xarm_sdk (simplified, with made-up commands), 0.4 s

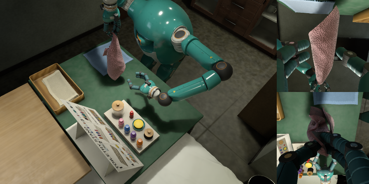R 423 22 357, 0 0 -100, -100 1 0, 0, tips 0 -8 146, 12 3 147, -12 5 146. L 425 195 163, -2 -98 -21, 100 -2 1, 46, tips 0 32 145, 12 -31 147, -12 -31 146. Base. Camera 942 719 1057, -43 -40 -81, -73 68 5
right.set_servo_cartesian([422.6, 22.2, 357.0, -180.0, 0.3, -90.6])
right.set_gripper_position(0)
right.move_thumb(0.0, -7.9, 146.1)
right.move_index(11.5, 2.8, 147.1)
right.move_middle(-11.5, 4.5, 146.4)
left.set_servo_cartesian([425.3, 195.4, 162.6, 178.2, 77.6, 87.3])
left.set_gripper_position(309)
left.move_thumb(0.0, 32.0, 145.2)
left.move_index(11.5, -31.0, 146.7)
left.move_middle(-11.5, -31.0, 146.4)
base.move(0.0, 0.0, 0.0)

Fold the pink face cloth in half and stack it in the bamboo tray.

right.set_servo_cartesian([422.6, 22.1, 357.1, -180.0, 0.3, -90.6])
right.move_thumb(0.0, 15.6, 132.8)
right.move_index(11.5, -15.6, 136.8)
right.move_middle(-11.5, -11.4, 137.8)
left.set_gripper_position(311)
left.move_thumb(0.0, 32.8, 145.4)
left.move_index(11.5, -31.6, 146.7)
left.move_middle(-11.5, -31.7, 146.7)
